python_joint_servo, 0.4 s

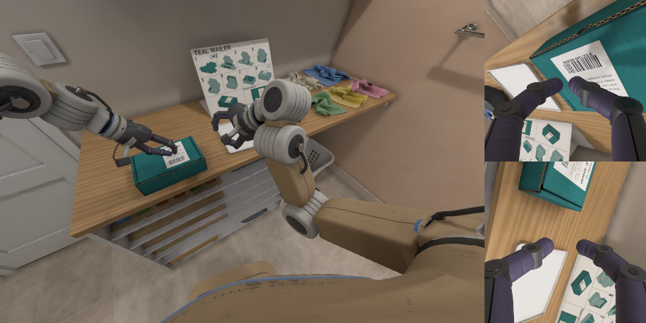R joints 36 -10 -26 122 33 -111 -32, 473 -65 178, 60 44 -67, 54 39 74, 22, tips 0 -20 146, 0 19 147. L joints 105 28 -102 86 -51 17 51, 501 95 119, 18 -51 -84, 31 84 -45, 5, tips 0 11 146, 0 -10 146. Torso joints 466. Base. Camera 100 -21 482, 63 -19 -76, -28 -96 0
right.servo_j([0.631, -0.172, -0.459, 2.124, 0.578, -1.941, -0.557])
right.gripper.move(0.022)
right.move_thumb(0.000, -0.020, 0.146)
right.move_index(0.000, 0.019, 0.147)
left.servo_j([1.838, 0.486, -1.785, 1.508, -0.892, 0.298, 0.893])
left.gripper.move(0.005)
left.move_thumb(0.000, 0.011, 0.146)
left.move_index(0.000, -0.010, 0.146)
torso.move(0.466)
base.move(0.000, 0.000, 0.000)

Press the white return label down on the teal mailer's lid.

right.servo_j([0.631, -0.172, -0.461, 2.125, 0.578, -1.941, -0.556])
right.gripper.move(0.068)
right.move_thumb(0.000, -0.044, 0.146)
right.move_index(0.000, 0.043, 0.147)
left.servo_j([1.879, 0.573, -1.768, 1.588, -0.929, 0.318, 0.892])
left.gripper.move(0.054)
left.move_thumb(0.000, 0.039, 0.146)
left.move_index(0.000, -0.039, 0.146)
